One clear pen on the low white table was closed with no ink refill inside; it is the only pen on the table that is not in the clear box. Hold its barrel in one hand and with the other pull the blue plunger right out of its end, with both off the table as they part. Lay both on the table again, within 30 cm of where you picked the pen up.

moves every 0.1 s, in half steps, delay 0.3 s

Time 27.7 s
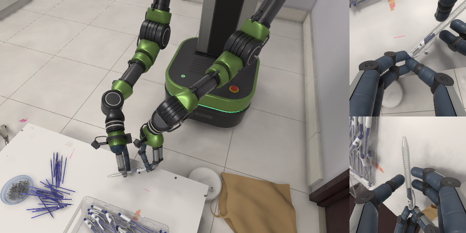C551 R465681337515584448484554583007t500488646i512512647m488512647e486625458 L485681342491584446421527555000t500505645i512491646m488498644e565614422

Rt500508496i500494497m500494497
Rt500514493i500491495m500491495
Rt500514493
Rt500513494i500490496m500490496
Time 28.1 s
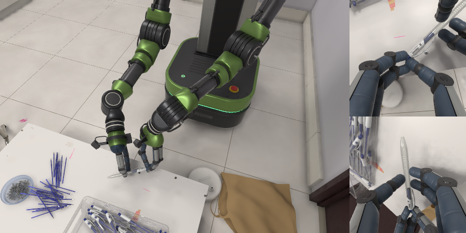C551 R465681337515584448484554583005t500488646i512510647m488511647e486625458 L485681342491584446421527555000t500505645i512491646m488498644e565614422

hold
hold
Rt500512495 Lt500479488i500526485m500514492
Lt500475485i500529483m500517490
Rt500503499i500497499m500496499 Lt500475484i500529482
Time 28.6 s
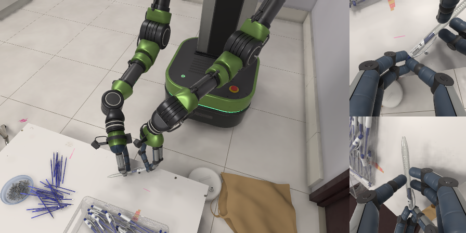C551 R465681337515584448484554583003t500490644i512510646m488510646e486625458 L485681342491584446421527555000t500505645i512491646m488498644e565614422

Rt500499501i500500501m500499500
Rt500497504i500500502m500505502 Lt500476485
Ri500499502 Li500530482
Rt500496502i500501501m500501501
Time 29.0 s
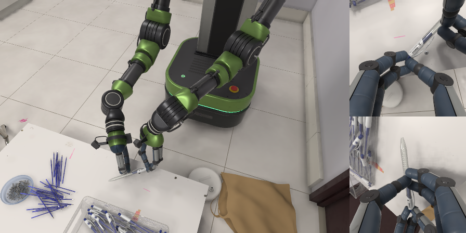C551 R465681337515584448484554583000t500497642i512505645m488505645e486625458 L485681342491584446421527555000t500504644i512491646m488501643e565614422

Rt500501498i500498498m500496499
Ri500498498
Rt500500499i500500499m500499499
Rt500493501i500506500m500505500
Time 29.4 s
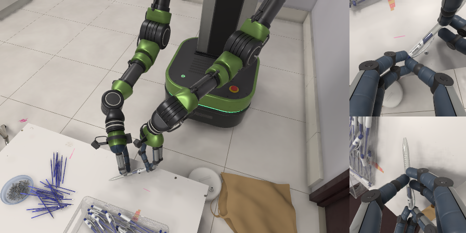C551 R465681337515584448484554583000t500494645i512506646m488508646e486625458 L485681342491584446421527555000t500504644i512491646m488501643e565614422

Rt500488502i500511501m500510501
Rt500489502i500511501m500510501
Rt500493501
hold
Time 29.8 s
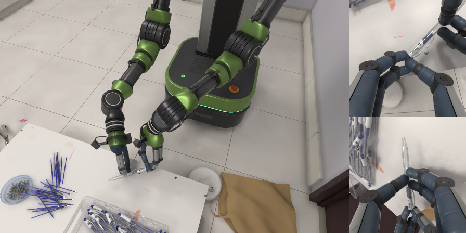C551 R465681337515584448484554583005t500488645i512510646m488511646e486625458 L485681342491584446421527555000t500504644i512491646m488501643e565614422

hold
hold
hold
R500500500500500497500
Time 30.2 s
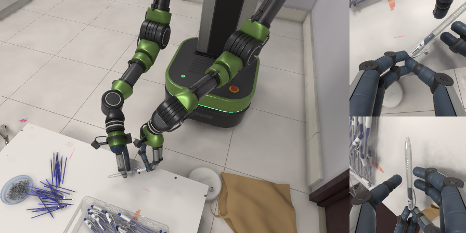C551 R465681337515584448485554583019t500482646i512517646m488517646e486625458 L485681342491584446421527555000t500504644i512491646m488501643e565614422

R500504500501500493500
R500506497501498490500
R501508499501498490500
hold
Lt500477486i500530481
hold
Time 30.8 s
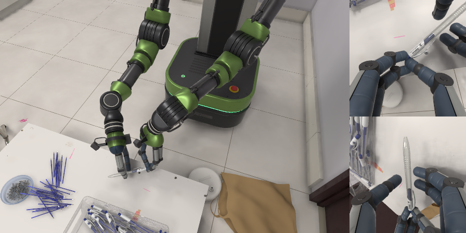C551 R465682336520583449486554583019t500482646i512517646m488517646e485624457 L485681342491584446421527555000t500504644i512491646m488501643e565614422

Rt500502500i500498500m500498500
Rt500504499
R500498500t500502500
Rt500505498i500497499m500496499
Rt500502500i500497500m500497500
Rt500504500i500496500m500496500
Rt500502501m500496501
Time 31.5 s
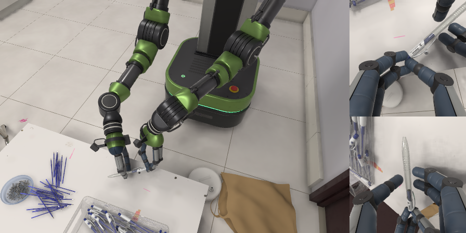C551 R465683336521583449487554583013t500485645i512515646m488515646e485624456 L485681342491584446421527555000t500504644i512492646m488501643e565614422

Rt500499500i500496500m500496500
Rt500502499i500498499m500498499
Rt500508497i500495498m500495498
Rt500513494i500493496m500492496
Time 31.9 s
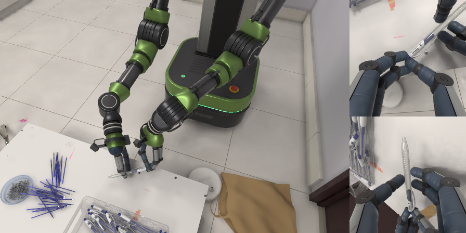C551 R465683336521583449487554583009t500486646i512512647m488512647e485624456 L485681342491584446421527555000t500504644i512492646m488501643e565614422

Rt500513494i500491496m500491496
Rm500490496
Ri500490497
hold
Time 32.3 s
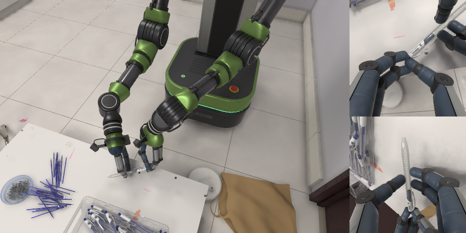C551 R465683336521583449487554583006t500489644i512512646m488511646e485624456 L485681342491584446421527555000t500504644i512492646m488501643e565614422

Ri500490496
Lt500477487i500531480
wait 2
L507498501
L514496503
L521496504
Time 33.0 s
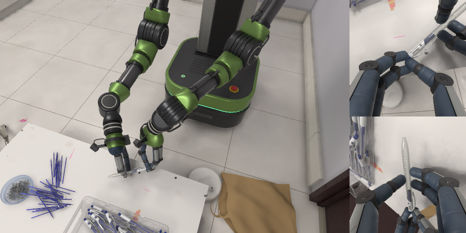C551 R465683336521583449487554583005t500489644i512511646m488511646e485624456 L485681342491584446421527555000t500504645i512492646m488501643e565614422

R499498501500500500500 L525496506
R492498500 L527498507t500475485
R486498497 L524496507
R483498497 L523498506
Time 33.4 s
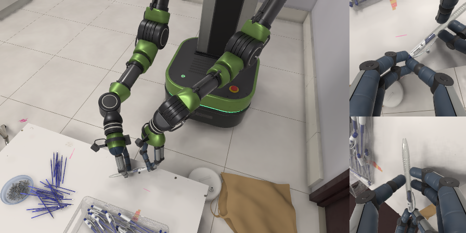C551 R465683336521583449487554583005t500489644i512511646m488511646e485624456 L488681343491584446421527555000t500505645i512493646m488501643e567616423

R482498496 L523496506
R482500496 L524496504
R482500496 L523496506
R483500497 L521496504
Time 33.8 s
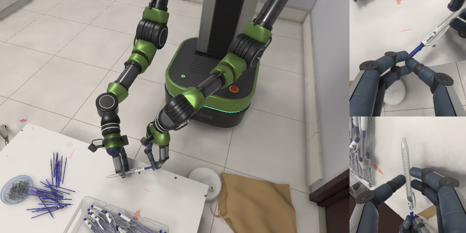C551 R462683336521583449487554583005t500489644i512511646m488511646e483622455 L492681344491584446421527555000t500505645i512493646m488501643e570619426

R484500499 L516498504
R490498499 L511498503
R494498500 L507498501
L504498501
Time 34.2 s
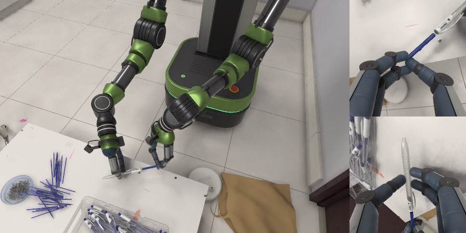C551 R459683335521583449487554583005t500489644i512511646m488511646e481621453 L495680344491584446421527555000t500505645i512493646m488501643e573621427

hold
Rt500511496m500489495 L501498501
hold
hold
R511496500504498504500 L506498492503494500500
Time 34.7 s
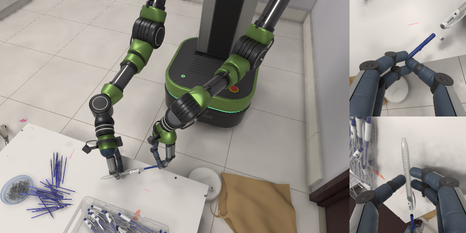C551 R459683335521583449487554583005t500489644i512511646m488511646e481620452 L496680344491584446421527555000t500505645i512493646m488501643e574622428

R521494499507496510500 L510500482504486499500
R534494497513494518500 L516502468508474497500
R541496496515492524500 L517506460511464497500
R544498496520492528500 L517510458513458499500
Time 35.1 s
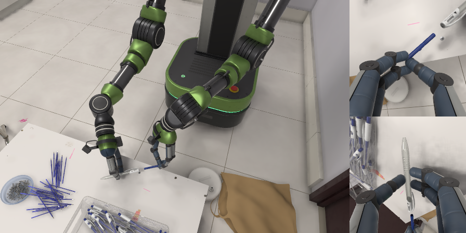C551 R460683335520585451485552584005t500488645i512511646m488510646e482621452 L497680343493584447419526553000t500505645i512493646m488501643e573621427

R540502497521490530500 L516514462514458497500
R531508497520490528500 L513518470513460499500
R525510497518492524500 L509520477511464497500
R517516497514494520500 L507524484510470499500
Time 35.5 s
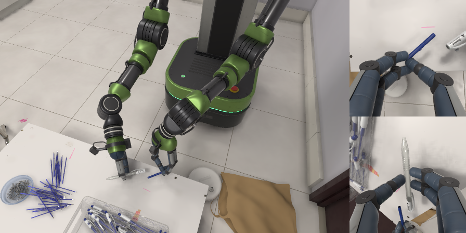C551 R466683334510591459475542587005t500488645i512511646m488510646e486621451 L500682337504588452411525538000t500505645i512493646m488501643e569615420

R513516499511496514500 L504524490507478499500
R507516501507496510500 L504520496504486499500
R504512501 L501516499
R501508501
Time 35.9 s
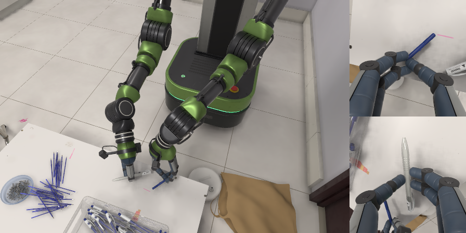C551 R470686334498595470466528590005t500488645i512511646m488510646e489620448 L501687333515591461405524519000t500505645i512493646m488501643e564608414

L501504501
Rt500512495m500491497
hold
hold
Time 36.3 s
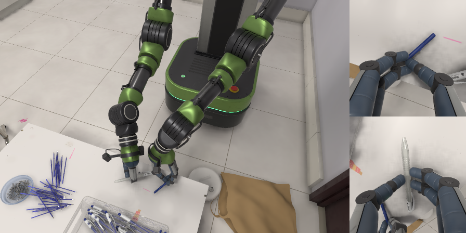C551 R470688334496596471464526590005t500488645i512511646m488510646e489619447 L501689333517591462404525517000t500504645i512493646m488501643e563606413

hold
R500496500t500509496i500493497m500493497 Lt500481490i500523487m500511494
Rt500503499i500498499m500498499 Lt500493497i500508496m500504498
Rt500499500i500501500m500501500 Lt500501500i500499500m500499500
Rt500498500i500502500m500502500 Lt500502500i500499500m500498500
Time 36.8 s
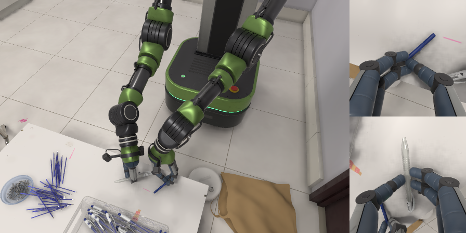C551 R470688334496596471464526590005t500488645i512511646m488510646e489619447 L501689333517591462404524517000t500504645i512493646m488501643e563606413

R501498501t500497500i500503500m500503500 Lt500504500i500498500m500498500
Rt500497500i500503500m500503500 Lt500505500i500498499m500497499
Rt500498500i500502500m500503500 Lt500510500i500494499m500491501
Rt500498500 Lt500511501i500494499m500490502
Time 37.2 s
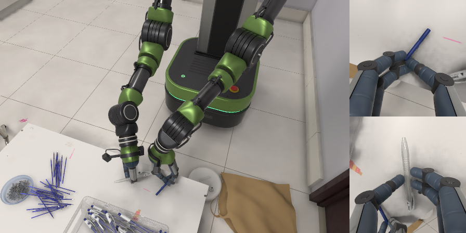C551 R470688334496596471464526590010t500486645i512513646m488513646e489619447 L501689333517591462404524517000t500506645i512488647m488498644e563606413

Rt500499500i500501500 Lt500512502i500496500m500491503
Lt500510503i500501501
R501496501 L503498503t500510503m500497502
R500484503 L503484503m500498501
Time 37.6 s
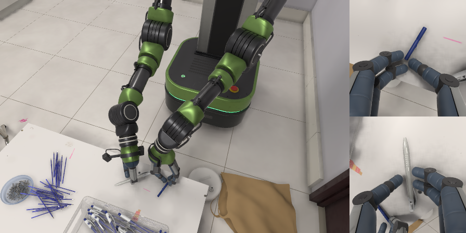C551 R470688334496596471464526590015t500483645i512515646m488515646e489619447 L501689333517591462404524517008t500512643i512483646m488490645e563606413

R499466504t500496500i500504500m500504500 L504468507499500501500t500513502i500498500m500495500
R497442511492500503500 L511442514492500503500t500511502
R496422521484500504500m500504500 L521422524483500506500t500502500i500496500m500495500
R491418537476500507500t500493500i500507500m500507500 L534414537475500508500t500500499i500494500m500493500
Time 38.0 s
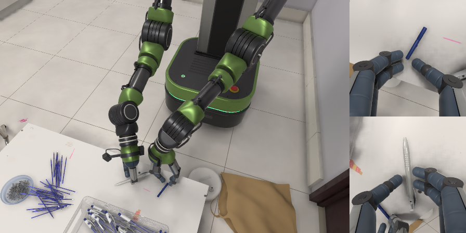C551 R470686334496596471464526590017t500482645i512517646m488516646e489620448 L502687333516591462404524517020t500522646i512484647m488485647e564608414

R488418548470500510500t500496500i500504500m500504500 L542418548470500510500i500494500
R486430556469500511500t500492500i500509500m500508500 L548430557470500510500t500503499i500493500m500493500
R487438558472500511500t500496500i500504500m500504500 L549442555472500508500t500502500i500496500m500496500
R487454549477500508500t500494500i500506500m500507500 L542458545477500506500t500503500i500495500m500495500
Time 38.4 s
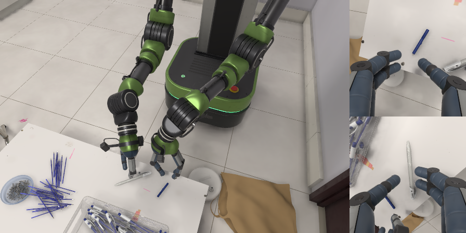C551 R469675338494592462463533587028t500476645i512522646m488522646e492627459 L505675337513587453404522515029t500525646i512480647m488479646e574622427

R490468538483500506500 L532470536484500504500t500502500i500497500
R494484523 L518482521
hold
hold
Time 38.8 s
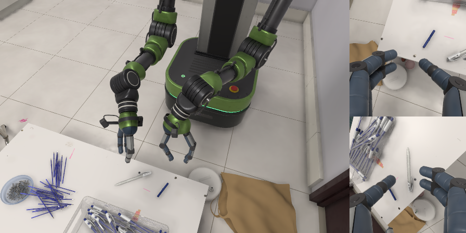C551 R466664348488584447461545580043t500469645i512529646m488529646e494632473 L513665346508579439403519511038t500528645i512473647m488473646e585630440

R501498501
hold
hold
hold
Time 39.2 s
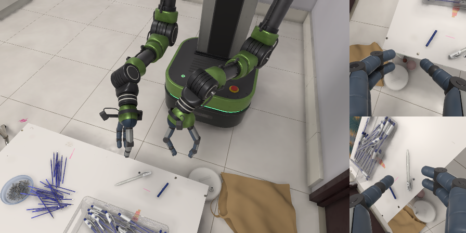C551 R466663349488583446461546579045t500468645i512530646m488531646e495633474 L514664347508578438402519511040t500529645i512472647m488472646e586631441

hold
hold
hold
hold
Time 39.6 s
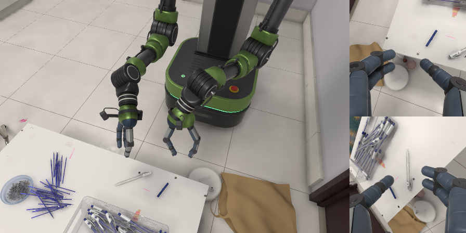C551 R466663349488583446461546579045t500468645i512530646m488531646e495633474 L514664347508578438402519511040t500529645i512472647m488472646e586631441

hold
hold
hold
hold
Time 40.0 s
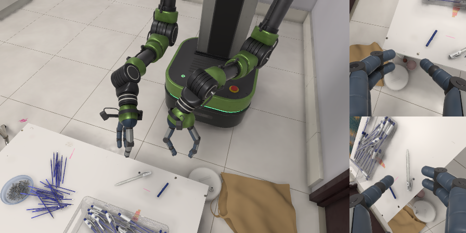C551 R466663349488583446461546579045t500468645i512530646m488531646e495633474 L514664347508578438402519511040t500529645i512472647m488472646e586631441

done
